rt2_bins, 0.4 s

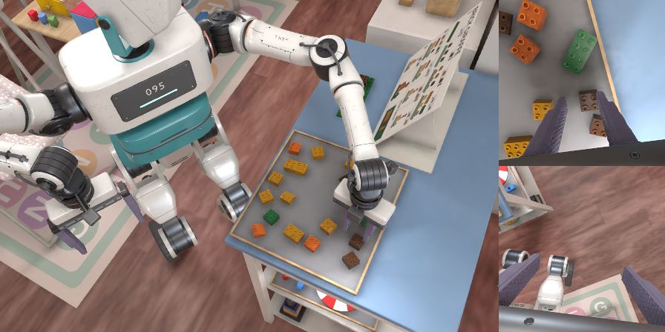R 370 -241 990, 0 0 -100, 0 -100 0, 128. L 603 273 816, -1 0 -100, 93 37 -1, 46. Camera 932 -99 1829, -53 20 -82, 50 86 -11

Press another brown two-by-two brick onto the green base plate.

0 128 128 128 128 128 128 0 136 123 128 129 129 126 163
